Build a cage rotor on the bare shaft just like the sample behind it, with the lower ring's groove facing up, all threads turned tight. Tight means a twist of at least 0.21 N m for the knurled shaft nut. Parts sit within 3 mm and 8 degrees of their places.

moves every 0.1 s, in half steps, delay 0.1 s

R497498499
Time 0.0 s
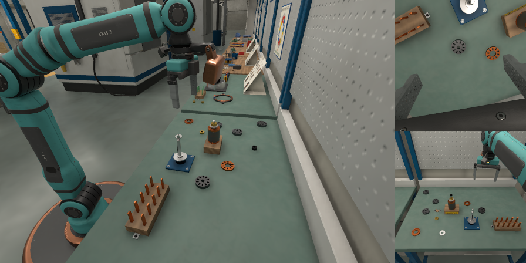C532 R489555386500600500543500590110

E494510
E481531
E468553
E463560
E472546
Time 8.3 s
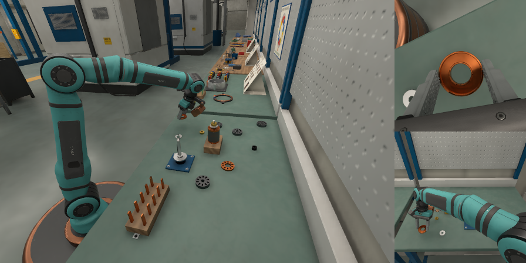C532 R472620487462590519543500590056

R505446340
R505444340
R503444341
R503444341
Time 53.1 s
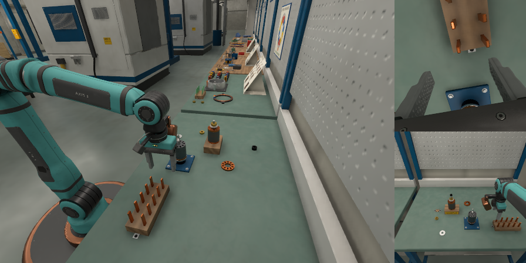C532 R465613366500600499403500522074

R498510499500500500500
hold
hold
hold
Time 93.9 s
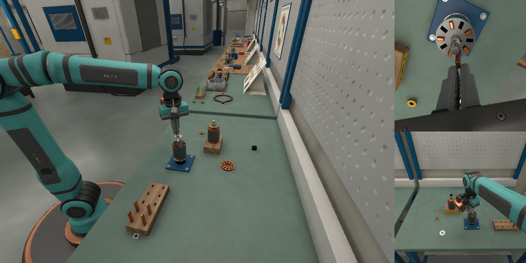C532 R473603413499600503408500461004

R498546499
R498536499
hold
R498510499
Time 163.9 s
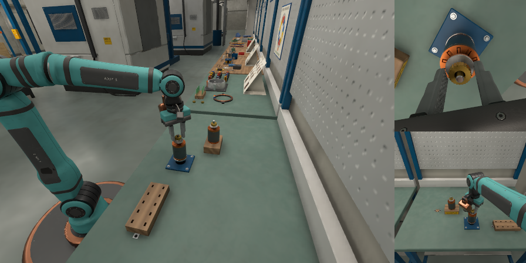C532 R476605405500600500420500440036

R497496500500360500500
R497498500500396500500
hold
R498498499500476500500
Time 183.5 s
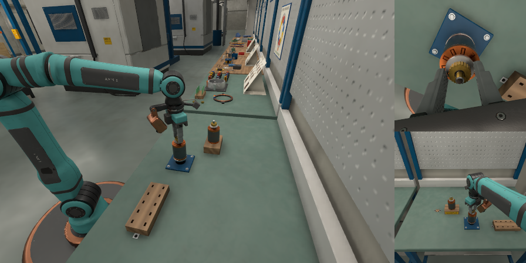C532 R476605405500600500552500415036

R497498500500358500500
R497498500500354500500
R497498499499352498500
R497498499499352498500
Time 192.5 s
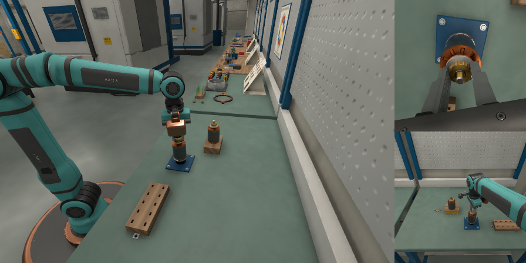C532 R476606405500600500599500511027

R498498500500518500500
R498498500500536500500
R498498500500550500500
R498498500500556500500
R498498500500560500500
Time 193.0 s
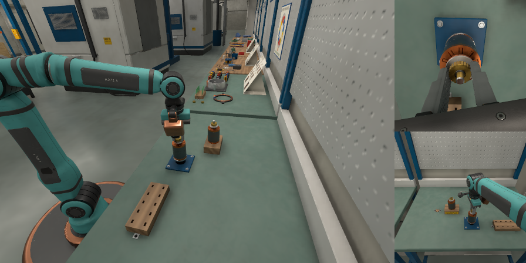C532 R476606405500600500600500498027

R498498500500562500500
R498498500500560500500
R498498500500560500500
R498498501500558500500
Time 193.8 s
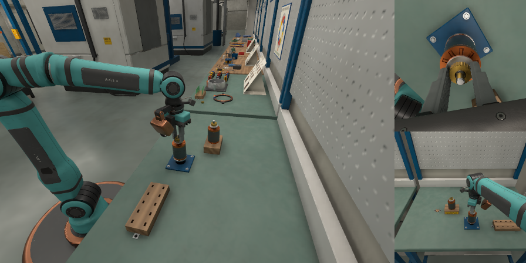C532 R476606405500600500581500442028

hold
hold
R497498500500502500522
hold
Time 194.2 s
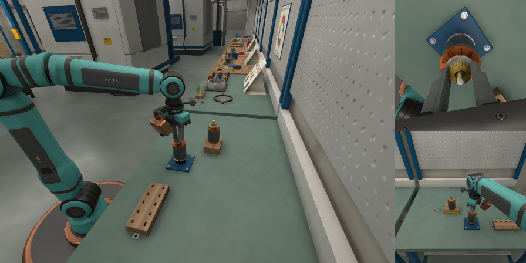C532 R476606405500600500579500438027

hold
hold
R499492498
R499468498
R497438500
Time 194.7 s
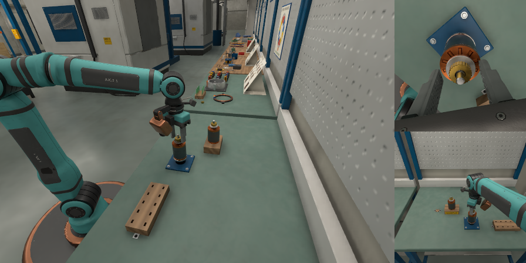C532 R476606405500600500578500438049

R490404503
R478382505
R462378510
R446384512
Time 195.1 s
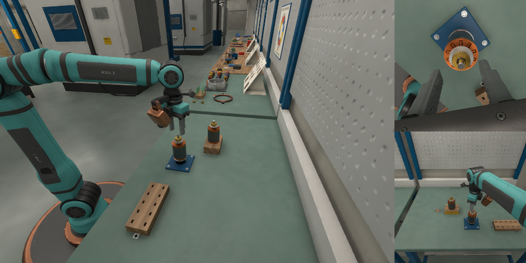C532 R475594406500600500578500438049

R442406513
R447428511
R465456507
hold
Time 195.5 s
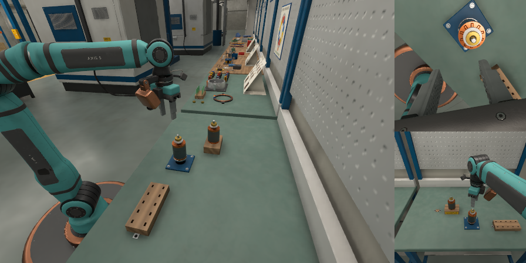C532 R468578407500600500578500438049

hold
hold
hold
hold
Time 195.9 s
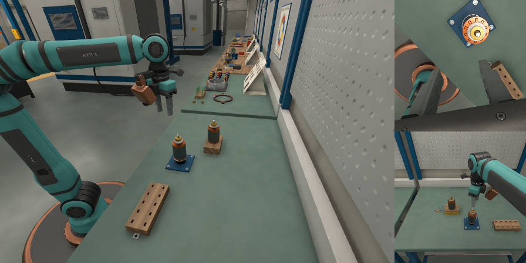C532 R466576408500600500578500438049

hold
hold
hold
hold
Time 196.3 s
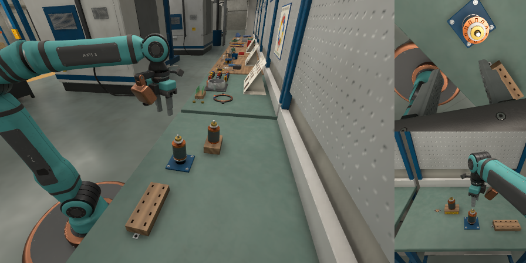C532 R465576408500600500578500438049

hold
hold
hold
hold
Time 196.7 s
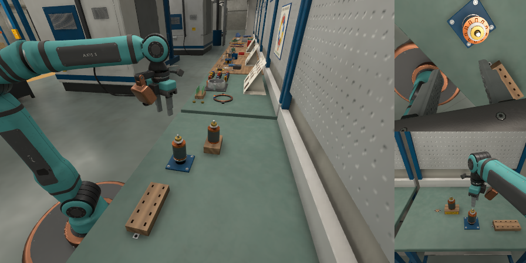C532 R465576408500600500578500438049

done
